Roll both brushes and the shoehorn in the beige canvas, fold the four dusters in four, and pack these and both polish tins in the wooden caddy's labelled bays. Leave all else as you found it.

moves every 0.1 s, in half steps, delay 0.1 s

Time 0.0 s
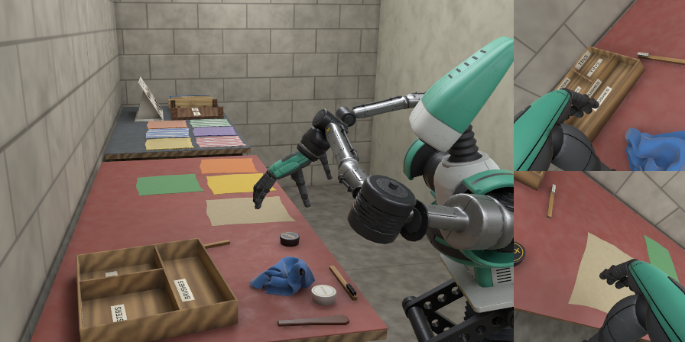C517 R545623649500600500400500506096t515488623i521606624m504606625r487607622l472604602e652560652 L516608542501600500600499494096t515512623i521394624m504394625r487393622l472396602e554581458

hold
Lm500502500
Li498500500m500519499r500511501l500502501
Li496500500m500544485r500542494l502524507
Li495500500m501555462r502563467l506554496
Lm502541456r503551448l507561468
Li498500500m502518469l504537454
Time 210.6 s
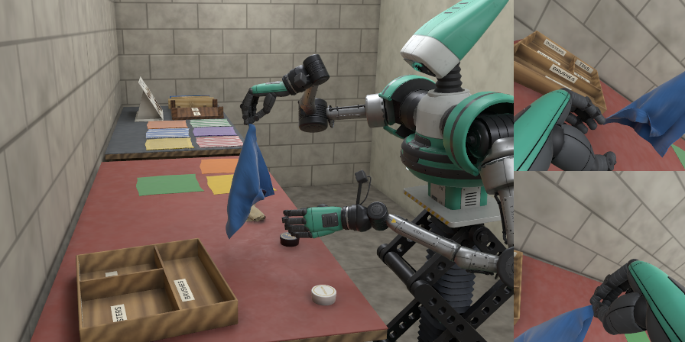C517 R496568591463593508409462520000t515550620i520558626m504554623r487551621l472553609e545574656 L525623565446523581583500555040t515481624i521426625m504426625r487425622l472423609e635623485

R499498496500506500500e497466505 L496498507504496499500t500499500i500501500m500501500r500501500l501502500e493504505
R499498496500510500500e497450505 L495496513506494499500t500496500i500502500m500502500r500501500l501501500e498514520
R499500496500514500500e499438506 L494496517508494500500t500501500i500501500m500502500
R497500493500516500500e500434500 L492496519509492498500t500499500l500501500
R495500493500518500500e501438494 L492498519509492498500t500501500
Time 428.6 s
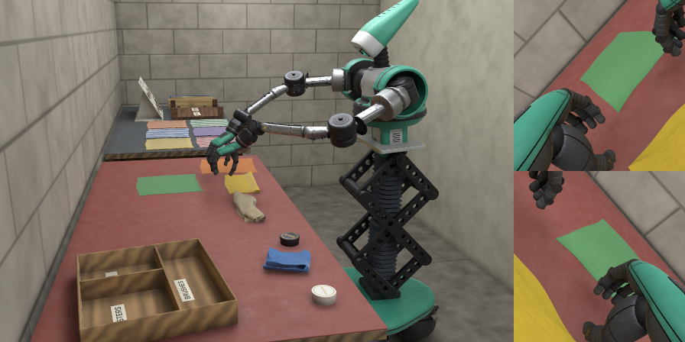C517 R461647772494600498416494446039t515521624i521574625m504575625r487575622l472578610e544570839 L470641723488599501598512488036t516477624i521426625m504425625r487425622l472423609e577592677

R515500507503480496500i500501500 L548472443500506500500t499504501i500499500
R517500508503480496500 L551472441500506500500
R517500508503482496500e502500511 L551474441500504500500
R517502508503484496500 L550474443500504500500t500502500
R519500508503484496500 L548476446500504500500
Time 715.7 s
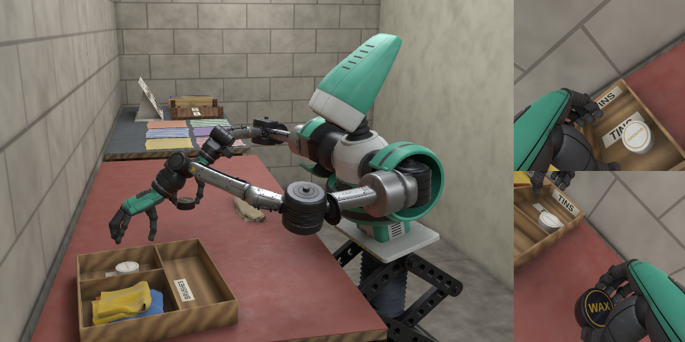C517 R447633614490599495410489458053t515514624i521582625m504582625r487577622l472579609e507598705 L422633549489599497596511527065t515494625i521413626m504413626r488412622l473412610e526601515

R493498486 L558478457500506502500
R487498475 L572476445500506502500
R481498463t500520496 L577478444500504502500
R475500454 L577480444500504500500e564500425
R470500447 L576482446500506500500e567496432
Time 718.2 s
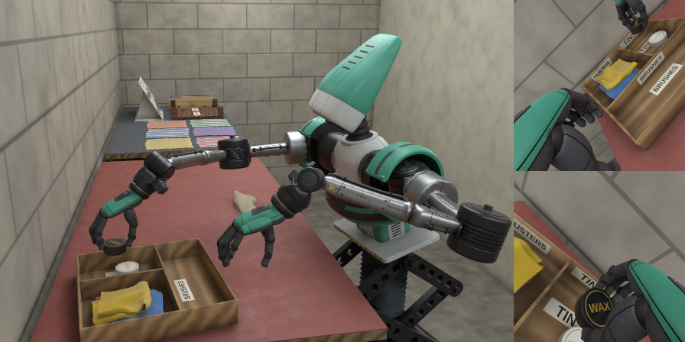C517 R411637541490599496409490460053t515514624i521582625m504582625r487577622l472579609e483599626 L493623494486599500599514502065t515494625i521413626m504413626r488412622l473412610e604598472

R497514477
R500512482
R500508488
R499504494
R499502496
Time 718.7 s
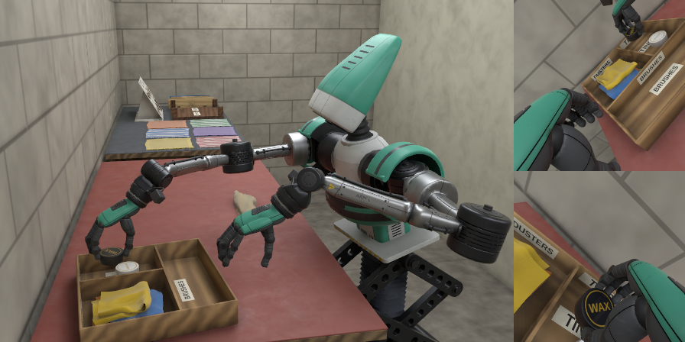C517 R410640537490599496409490460053t515514624i521582625m504582625r487576622l472579609e485600619 L493623494486599500599514502065t515494625i521413626m504413626r488412622l473412610e604598472

hold
hold
hold
R500502500
R500508498500502500500
R501514494
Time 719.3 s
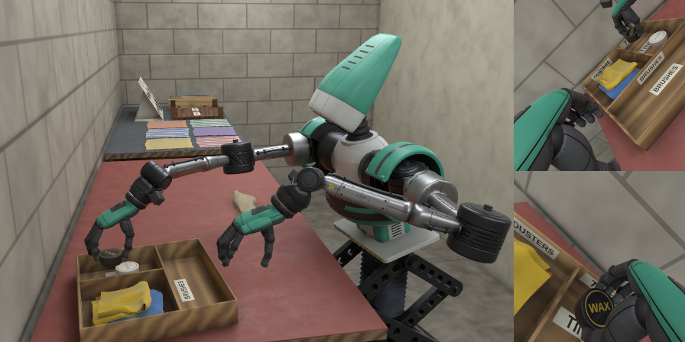C517 R410641536490599496409490461053t515514624i521582625m504582625r487576622l472579609e485600618 L493623494486599500599514502065t515494625i521413626m504413626r488412622l473412610e604598472

R502516492500502500500
R501518494
R499520496500502500500
R498522498
R500524498
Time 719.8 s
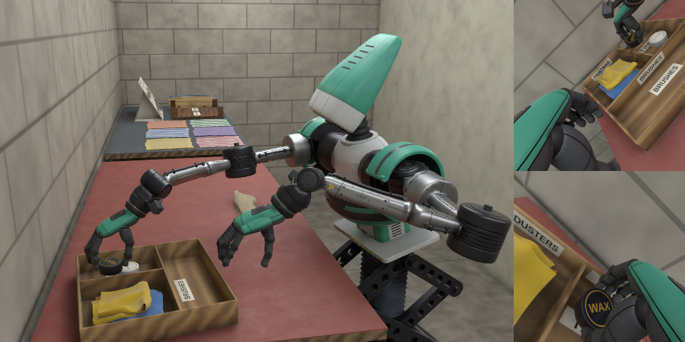C517 R410647535491599496408490462053t515514624i521582625m504582625r487576622l472579609e487602615 L493623494486599500599514502065t515494625i521413626m504413626r488412622l473412610e604598472

R500524500
R502524500
R502524502
R500522502
R500514500
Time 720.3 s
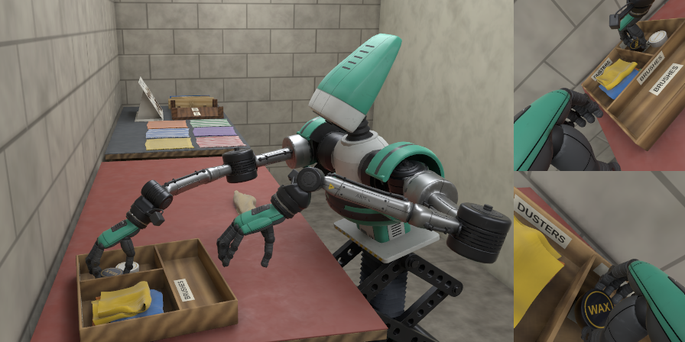C517 R410654535491599496408490462052t515515624i521581625m504582625r487577622l472579609e487606615 L493623494486599500599514502065t515494625i521413626m504413626r488412622l473412610e604598472

R500508498
R500504500
hold
hold
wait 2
R500502500
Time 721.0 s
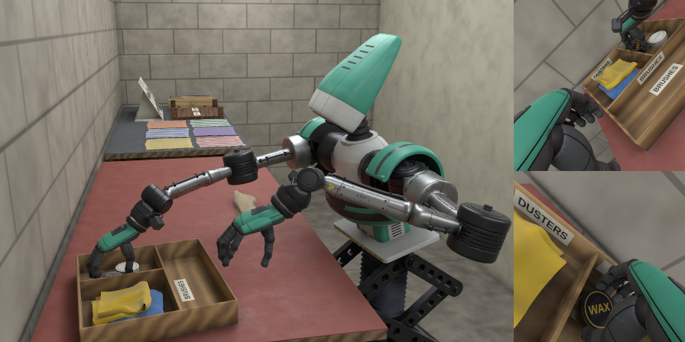C517 R410655535490599496408490462052t515515624i521581625m504582625r487576622l472579609e487606615 L493623494486599500599514502065t515494625i521413626m504413626r488412622l473412610e604598472

R500504500
R502504500
R502502500
R500502500
R500504500
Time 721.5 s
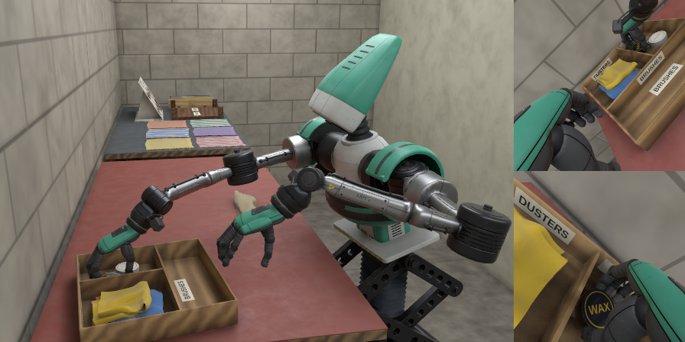C517 R410656535490599496408490462052t515515624i521581625m504582625r487576622l472579609e488607615 L493623494486599500599514502065t515494625i521413626m504413626r488412622l473412610e604598472

R500506500
R500498500
hold
R500500500
hold
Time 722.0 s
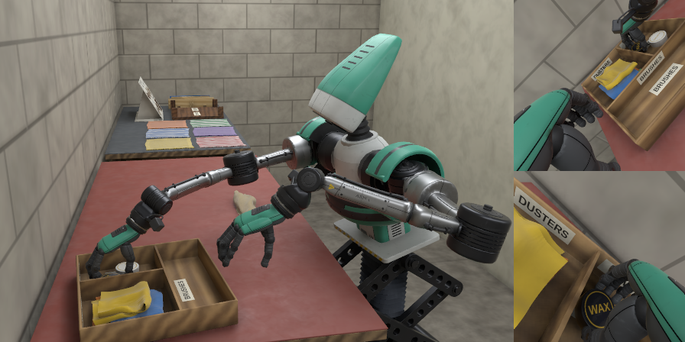C517 R410656535491599496408490462052t515515624i521581625m504582625r487576622l472579609e488607615 L493623494486599500599514502065t515494625i521413626m504413626r488412622l473412610e604598472

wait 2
Rt500512499i500494500m500494499
Rt500502500i500499500m500499500
Rt500499500i500501500m500501500r500501500l500501500
Rt500499500i500502500m500502500r500502500l500502500
Rt500498500i500502500m500502500r500503500l500503500
Rt500498500i500502500m500502500r500503500l500503500
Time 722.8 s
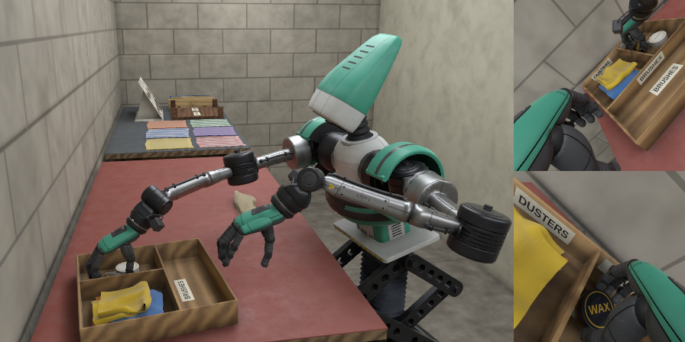C517 R410656535491599496408490462056t515513624i521584625m504584625r487578622l472580609e488607615 L493623494486599500599514502065t515494625i521413626m504413626r488412622l473412610e604598472

Rt500494500i500504500m500504500r500508500l500507500
Ri500502500m500502500r500508500
hold
Rm500499500l500502500
hold
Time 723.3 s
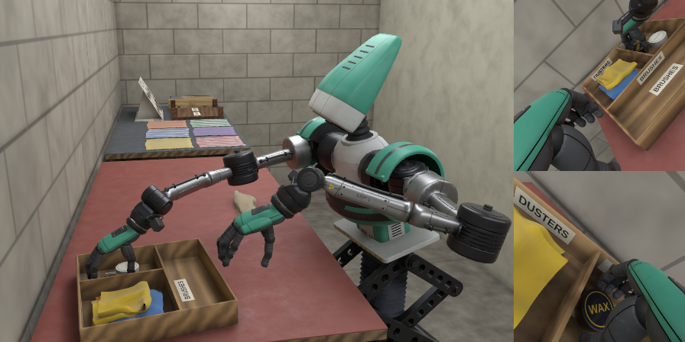C517 R410656535490599496408490462065t515507624i521586625m504587625r487587622l472588609e488607615 L493623494486599500599514502065t515494625i521413626m504413626r488412622l473412610e604598472

hold
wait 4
R500496500
R500490500
R502482500
R502472502
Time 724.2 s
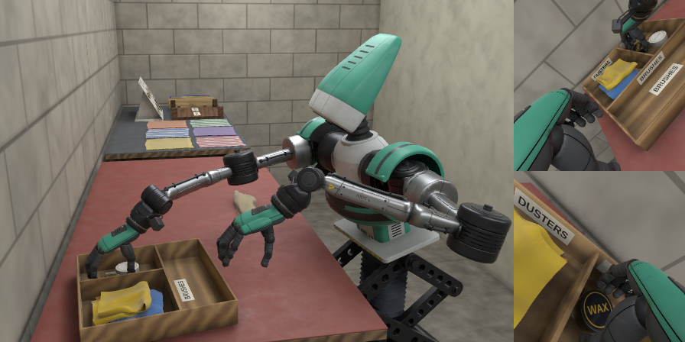C517 R410655535490599496408490462065t515507624i521586625m504586625r487587622l472589609e487606615 L493623494486599500599514502065t515494625i521413626m504413626r488412622l473412610e604598472

R500462502
R500456500
R502454500
R502454500
R500456502
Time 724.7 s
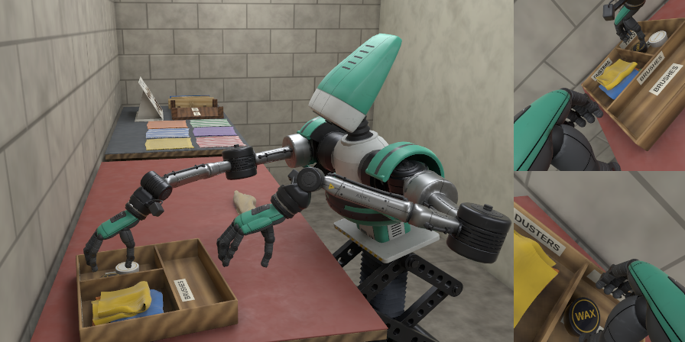C517 R410644535490599496408490462065t515507624i521586625m504586625r487587622l472589609e487601616 L493623494486599500599514502065t515494625i521413626m504413626r488412622l473412610e604598472

R500464500
R502472502
R507480507500498500500
R511484515500496498500t500496500i500504500m500504500r500504500l500504499
R520486524500494498500t500490500i500510500m500510500r500510500l500509497
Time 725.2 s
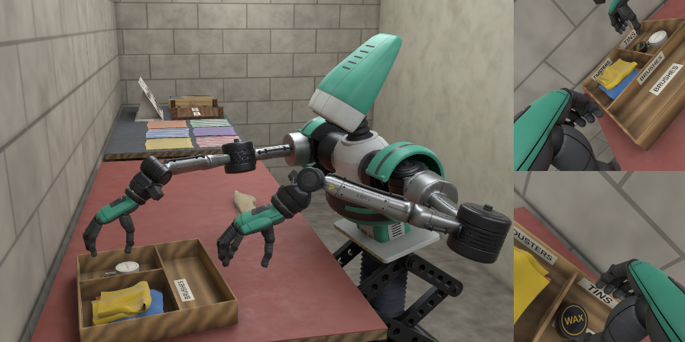C517 R411636536491599496408490461065t515507624i521586625m504587625r487587622l472589609e485599619 L493623494486599500599514502065t515494625i521413626m504413626r488412622l473412610e604598472

R528486532500494498500t500488500i500512500m500512500r500512500l501509496e477500563
R537488540500496498500l500507497
R541488547500496498500l500504498 Lt500505500i500495500m500495500r500495500l499494498
R543488552501494496500 L499500504t500510500i500489500m500489500r500490500l499490496
R545490552 L494500509t500511500i500488500m500489500r500489500l499490496
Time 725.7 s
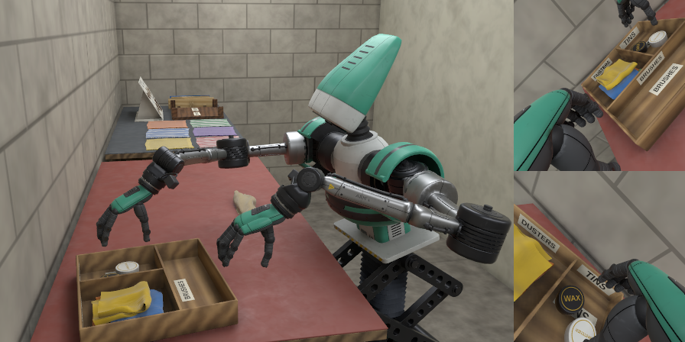C517 R420633546492600496410491457090t515494624i521599625m504599625r487600622l472599605e480600638 L493623494486599500599514502071t515496625i521411626m504410626r487409622l472409609e604598472

R546492552500496498500 L491502514500498498500l500493497
R547492550502494498500 L489504516
R545494548503494496500e502496560 L485506522500498498500
R540496543501496496500 L482508527501498496500
R535496538501496496500 L479508531499498496500
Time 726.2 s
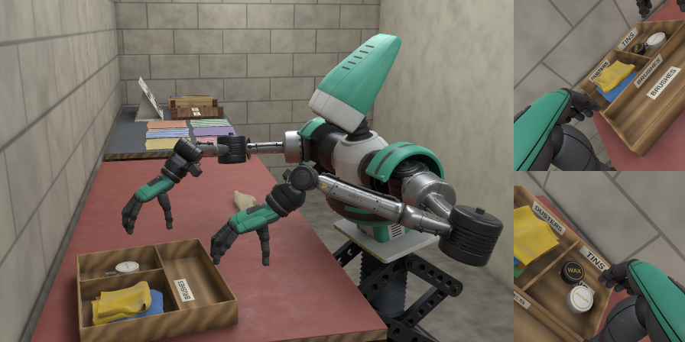C517 R432631559493600497412493453090t515494624i521599625m504599625r487600622l473597606e480601655 L490624499488599500599512503090t515506625i521400626m504401626r487400622l472400605e597600471

R530500533501496496500 L477510532499496496500
R525500528502496498500 L475508534501496496500
R522500523502496498500 L474508538501496496500
R522500521503496496500 L474510538
R522502521501496496500 L472512537501498496500
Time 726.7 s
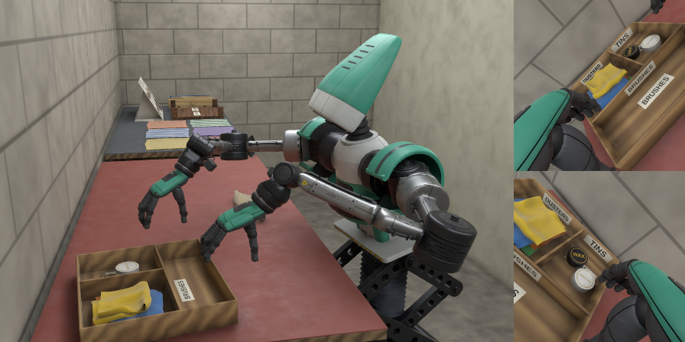C517 R440631567495600497414495450090t515494624i521599625m504599625r487600622l473597606e481602664 L484627509492600500599508506090t515506625i521400626m504401626r487400622l472400605e584603472

R522502521500494498500 L472510539501496496500
R520504520502494498500 L474510540501496496500
R521504519503496496500 L474510538501496496500
R521504519501496496500 L474510536501496496500e452500513
R519504516500496498500e506496522 L477508534
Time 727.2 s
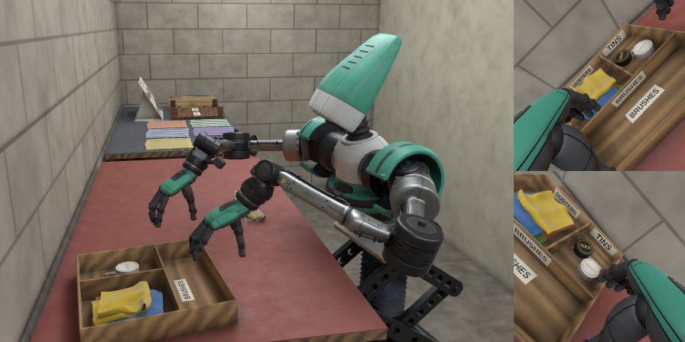C517 R446632573498600498416497446090t515494624i521599625m504599625r487600622l473597606e483603670 L477630519496600500599504510090t515505625i521400626m504401626r487400622l472400605e571605475

R517504516502496498500 L477508532498498498500
R516500513502496498500 L480508529499498496500
R514502513 L483506525501498496500
R510502510500498498500 L485504522
R509502508 L491504516500498500500
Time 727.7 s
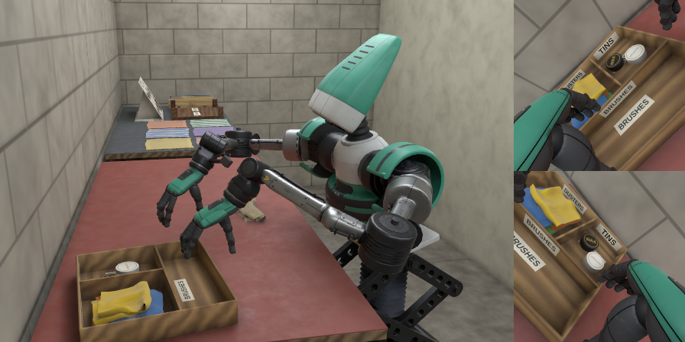C517 R450633577499600499418499443090t515494624i521599625m504599625r487600622l473597606e484602674 L471632527500600500599500512090t515505625i521400626m504401626r487400622l472400605e561606479

R505502505500498500500 L494502511
R504500503 L494500507
hold
hold
hold
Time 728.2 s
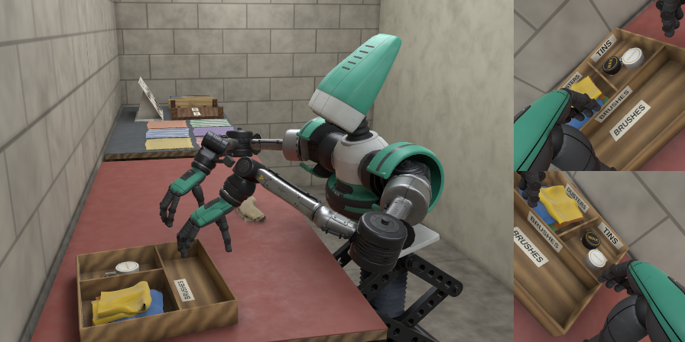C517 R451633577499600499418499442090t515494624i521599625m504599625r487600622l473597606e485602675 L470632529499600500599501513090t515505625i521400626m504401626r487400622l472400605e559606480

hold
hold
L502500498
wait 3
L500500500500500498500 B499499500
B497496499
B493491497
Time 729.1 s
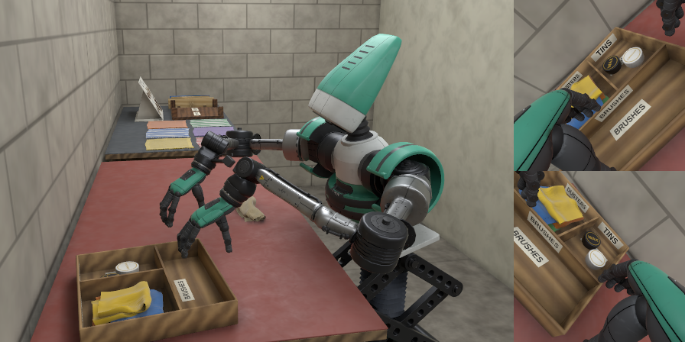C517 R451633578499600499418499442090t515494624i521599625m504599625r487600622l473597606e485602676 L470633529500600500599500513090t515505625i521400626m504401626r487400622l472400605e559606481

B489485494
B484480492
B480475491
B477470490
B474466489
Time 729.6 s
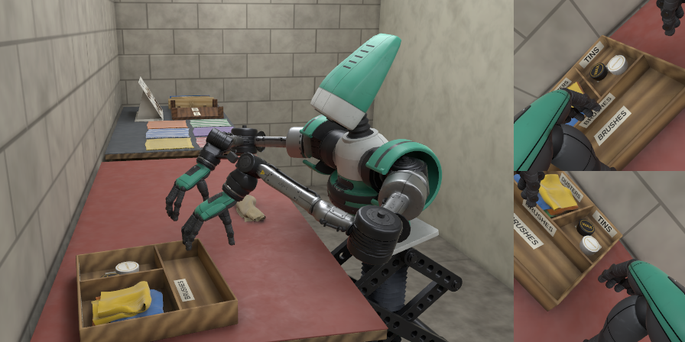C517 R454633594499600500417499445090t515494624i521599625m504599625r487600622l473597606e492602693 L472633545500600500600500510090t515505625i521400626m504401626r487400622l472400605e560606496

B471463487
B469460485
B467458485
B466456485
B465455484
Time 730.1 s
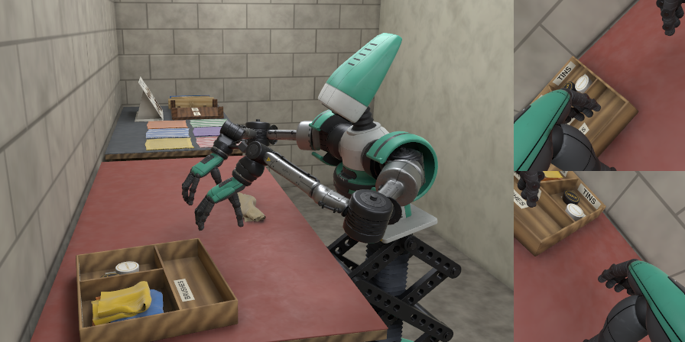C517 R462633627499600499414499449090t515494624i521599625m504599625r487600622l473597606e505602725 L477633577500600500600500505090t515505625i521400626m504401626r487400622l472400605e563606524

B464455483
B464455484
B465455484
B466457485
B468460485
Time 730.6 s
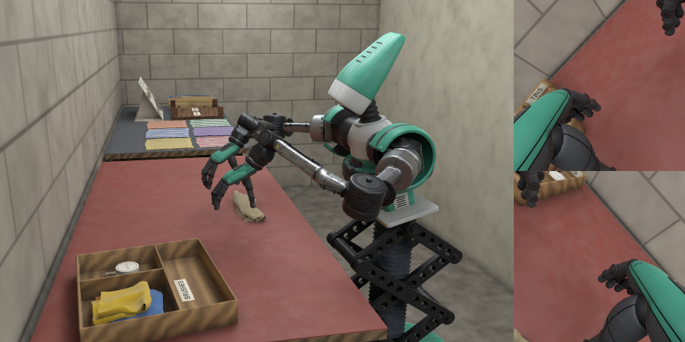C517 R474633665499600499411499455090t515494624i521599625m504599625r487600622l473597606e522602760 L485633615500600500600500498090t515505625i521400626m504401626r487400622l472400605e568606556

B471462486
B474465488
B476470490
B479474491
B483479492
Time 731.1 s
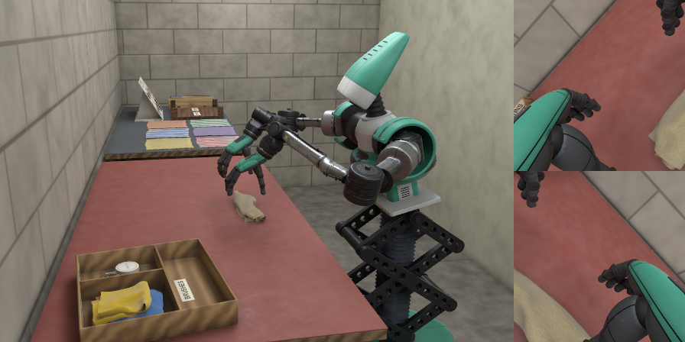C517 R484633694499600499409499459090t515494624i521599625m504599625r487600622l473597606e536602785 L493633643500600500600500494090t515505625i521400626m504401626r487400622l472400605e572606579

B488484494
B492489496
B496494498
hold
hold
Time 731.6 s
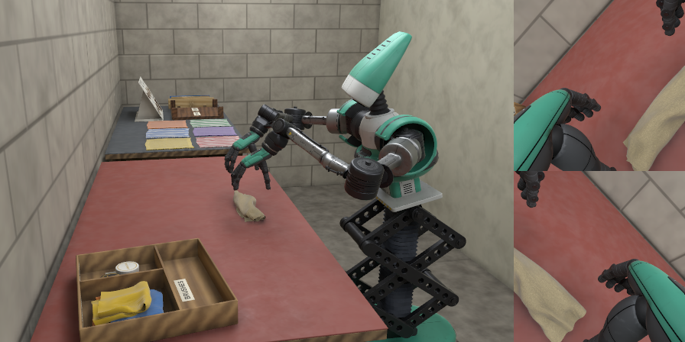C517 R488633704499600499408499460090t515494624i521599625m504599625r487600622l473597606e541602792 L496633652500600500600500492090t515505625i521400626m504401626r487400622l472400605e574606586

R500500498
hold
hold
R500504500t500499500i500501500m500501500r500501500 L502504502t500498500i500502500m500501500r500502500l500502501
R500508498498502500500 L502510500502498500500t500493502i499503501
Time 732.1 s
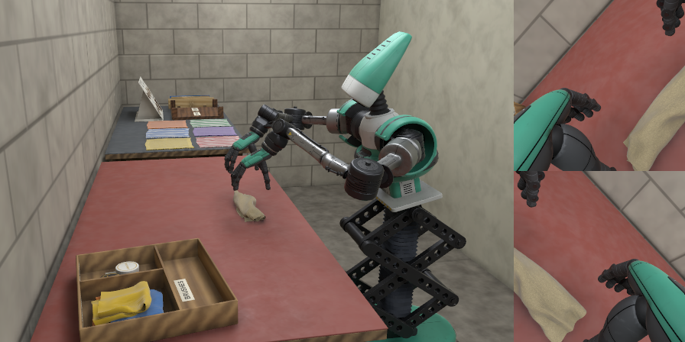C517 R488633704499600499408499460090t515494624i521599625m504599625r487600622l473597606e540602792 L496633652500600500600500492090t515505625i521400626m504401626r487400622l472400605e574606586

R502516498496506499500 L504516503504496501500t500499500i500501500r500501500
R502524498496506497500 L505522505504494501500t500494501i500503501m500501500
R500528498495508497500 L505528507506492499500t500483501i500508501m500505500
R500532498495510497500 L505532505506492499500t501470500i499515502m500508500
R502534498495510497500 L505534505506490501500t500507498i500496498m500499499
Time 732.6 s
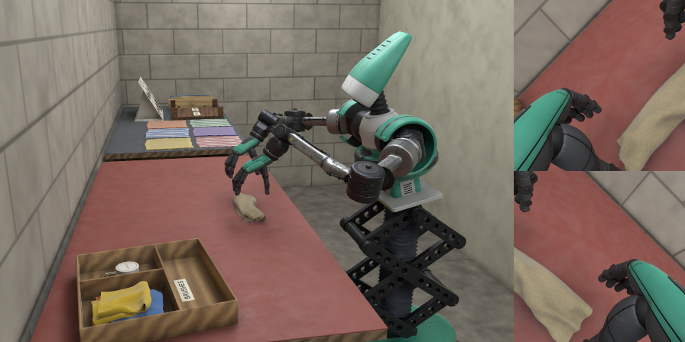C517 R488639703501600496406500466092t515493624i521600625m504600625r487600622l473597606e541606792 L497639653500600504600500498070t515492627i521408627m504405626r487402622l472402606e575610585

R500532498492508498500 L505534505508490502500i500492498m500496500
R500532500492508498500 L504532503508492500500
R502530500495508497500 L504530501506492499500
R500526500 L502528500
R500524500500502500500 L500524500
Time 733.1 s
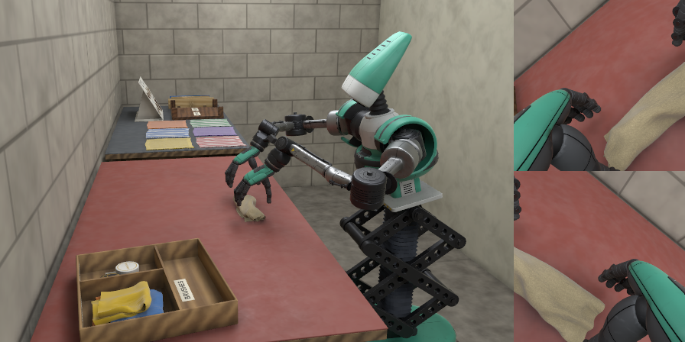C517 R488648702503599490404500473092t515493624i521600625m504600625r487600622l473597606e542610793 L498648654500599510600500506085t515503624i521403625m504403626r487402622l472402606e577614585

R500526500 L500526500
R500526500 L502526500
R500526500 L502526500
R502524500 L500524500
R502520500e502500502 L500520500
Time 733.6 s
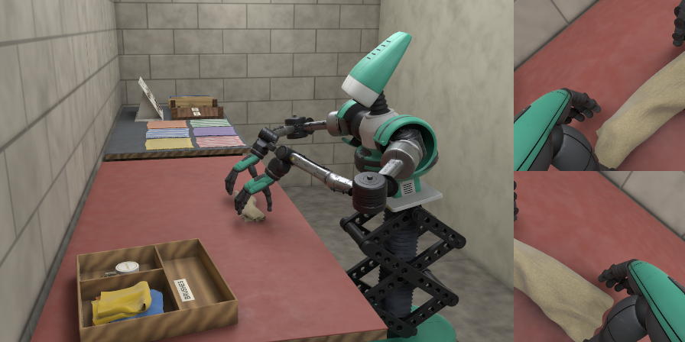C517 R488655702503599490404500473092t515493624i521600625m504600625r487600622l473597606e543613793 L498655654500599510600500506086t515503624i521403625m504403626r487402622l472402606e578617585

R500518500 L500516500
R500512500 L500512500e500498498
R500508500 L500508500
hold
hold
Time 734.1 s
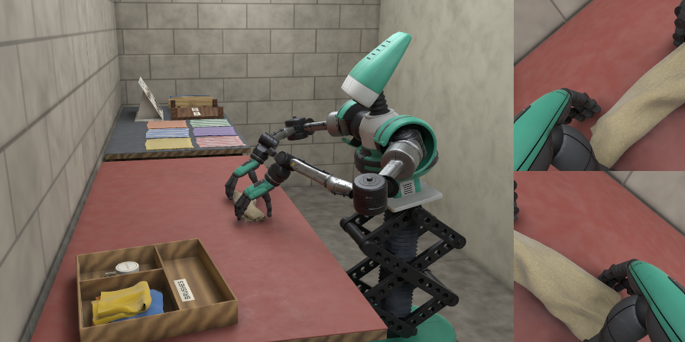C517 R488659702503599490404500473092t515493624i521600625m504600625r487600622l473597606e543613793 L498659654500599510600500506086t515503624i521403625m504403626r487402622l472402606e579617585

hold
R502500498 L502502500
R503502496 L500504500
R501504494 L500504502
R501504494 L500504502
R501502496 L500504502
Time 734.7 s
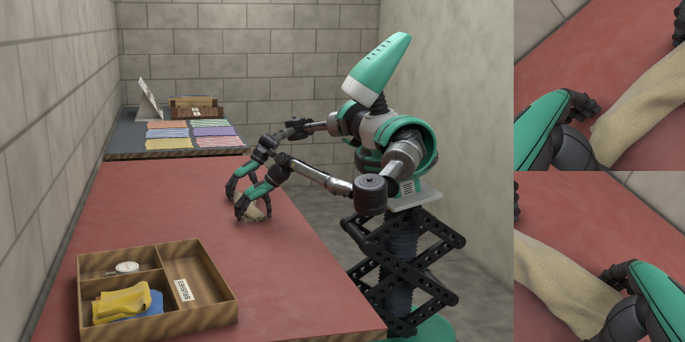C517 R488660701503599490404500473092t515493624i521600625m504600625r487600622l473597606e543613793 L498659655500599510600500506086t515503624i521403625m504403626r487402622l472402606e579618585

hold
R500500500 L502502500
R500502500
hold
R500502500 L500502500m500501500
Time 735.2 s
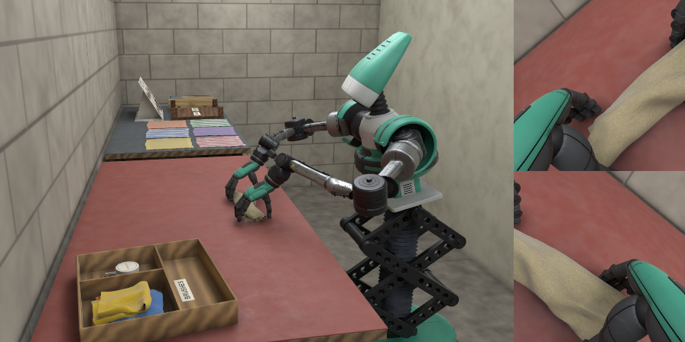C517 R488660701503599490404500473092t515493624i521600625m504600625r487600622l473597606e543614792 L498660655499599510600500506086t515503624i521403625m504402625r487402622l472402606e579618585

hold
Rm501501500
Lm500501500
hold
Rm500501500
Rt500501500i500499500m500499500r500497500l499500500 Lm500502500r500501500
Rt501510502i500496501m500497500
Rt501521503i499490502m500494501l500501500
Rt501532501i499484502m500490501
Rt501529499i499485501m500490500r500496500l500499500 Lm500503500
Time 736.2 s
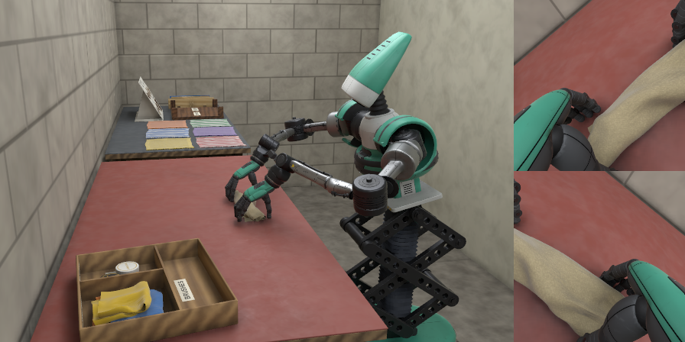C517 R488660701502599490404500473068t515510627i520590627m504595626r487598622l472597606e543614792 L498660655499599510600500506086t515503624i521403625m504402625r488402622l472402606e579618585

Ri500490500r500495500l500497501 L500502500
Rt501516495i500488498m500490499r500493500l500495502 Lt500498500m500501500r500503500l500502501
Rt501512494i500485496m500483499r500489500l500491503 Lt500490501i500504501m500503501
R502500500t500508496i500485497m500480499r500486500l500486502 Lt500481501i500509501m500505501
R502500500t499498500i501493499m500487500r500483500l500483501 Lt501475500i500513501m500508501
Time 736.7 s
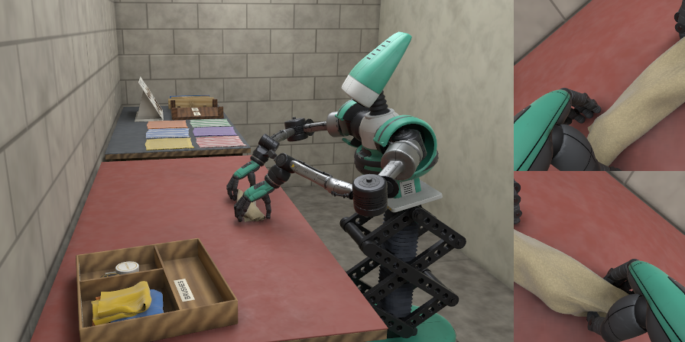C517 R488660701503599490404500473019t517538621i520568624m504575625r487584622l472586609e543614792 L498660655499599510600500506074t515494625i521407626m504404625r488405622l472404607e579618585

Rt499493502i501500500m500496500r500490500l500491500 Li500511500m500508500r500502500l500502501
Rt499482503i500511501m500509501r500503500l500503500 L500502500t501487498i500509499m500509499r500509500l500508503
Rt499472502i500521501m500515501r500515500l500513500 Lt500498499i500506499m500511500r500514500l500513502
Rt499472501i500522500m500516501r500516500l500515498 L502500500t499507500i500502499r500516500l500515501
Ri500514500m500518500r500511499 Li500501500m500507501r500512500l500511500
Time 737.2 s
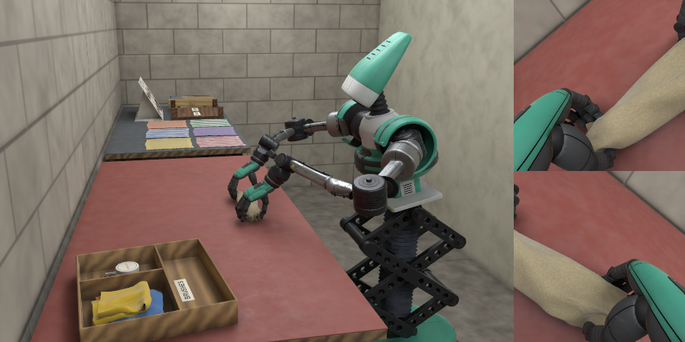C517 R488660701503599490404500473058t515510624i521586626m504582625r487588622l472590609e543614792 L498660655499599510600500506044t516478624i521420626m504417625r488419622l472418609e579618585

Ri500506500m500515500l500504498 Li500501500l500506500
Rm500512499
Rm500507499 L500502500
Rt500504500m500501500r500497500l500502500 Lt500501500i500499500m500501500r500499500l500499500
Rt501511501i500496500m500495501 Lt500505500i500496500m500497500r500493500l500494501
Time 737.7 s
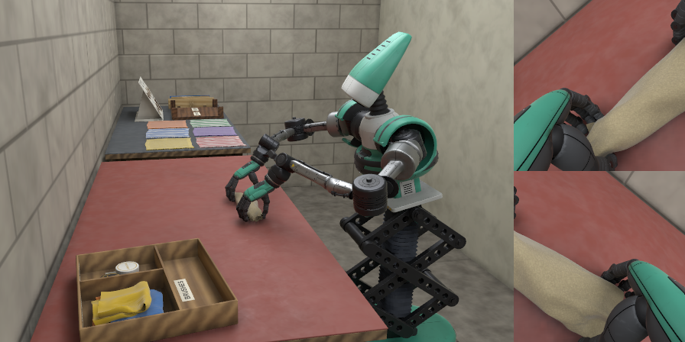C517 R488660701503599490404500473078t515503624i521592626m504598624r487592621l473590609e543614792 L498660655499599510600500506049t515484624i521420626m504420625r488425622l472424609e579618585

R500500498t501522500i500490501m500491501 Lt500510500i500492500m500492500r500487500l500488500
R500502498t502530496i500485500m500488500r500497500l500498501 L500500500t500511500i500492500m500491500r500487500l500488499
Rt500492499i500502499m500495500r500500501l499500500 Lm500491500
Rt499482500i500507499m500498500r500501500 Lm500493500l500496499
Rl500501500 L500500500i500499500m500495500
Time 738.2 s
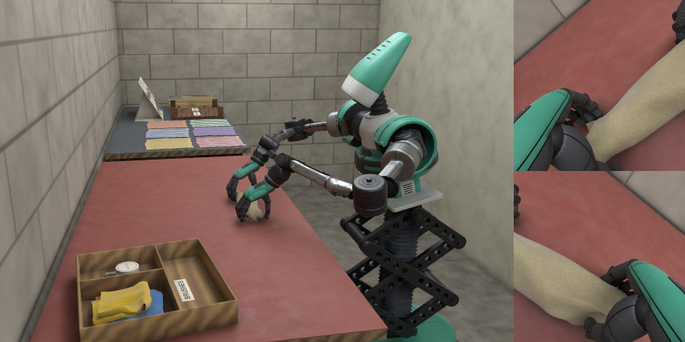C517 R488660701502599490404500473060t515513624i521586625m504589625r487589622l472589609e543614792 L498660655499599510600500506069t515495625i521411626m504411625r488411622l472409609e578618585

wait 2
Rm499500501
L500502500m500500501
Lm500501501
R500502502t500502500i500498500m500498500r500497500l500498501 Lt500497500i500502500m500505501r500502500l501502501
R500502502m500497500 Lt500492500i500503500m500502500
Lt501481499i500509500m500505499
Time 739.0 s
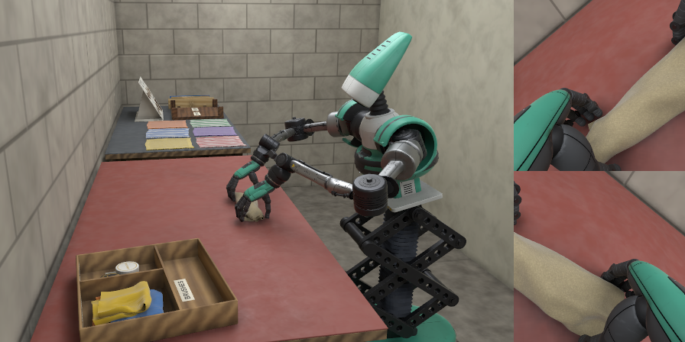C517 R488660701502599490404499473068t515505624i521588625m504589625r487589621l472591609e543614792 L498660655499599510600500506069t515494624i521412626m504409626r488412622l472410609e579618585

Lt502470496i500515499m500509499
Rt500502500i500499500m500499500r500496500l500497500 Lt501478496i500513499m500510499r500507500l500507500
R502500500t501510500i500495500m500498500r500494500l500495500 Lt499513501i500495500m500504501r500503500l500503500
Rt501520499i500490500m500495500l500496500 Lt498526502i500489500
R500500500t502527496i500486499m500491499r500497500l500498499 Lt498525502i500489500
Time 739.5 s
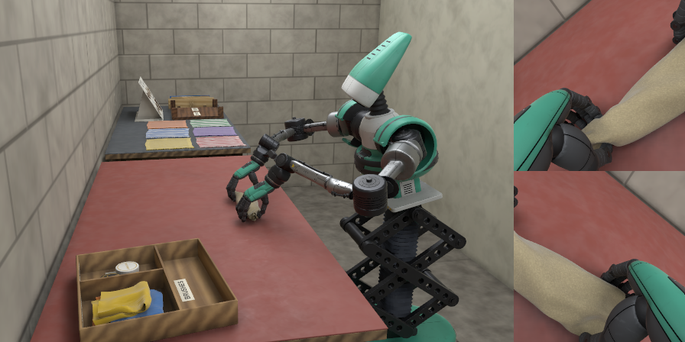C517 R488660701502599490404500473059t515512624i521584625m504587625r487583621l473583611e543614792 L498660655499599510600500506044t516478624i521421625m504418625r488417622l473415609e579618585

Rt500494500i500502500m500497500r500503500l499505498 Lt500508500i500497500m500498501
Lt500499500i500501500
Rt499482502m500503501r500503500l499507498 Lm500497501
Rm500503501l499505498 L500500500
hold
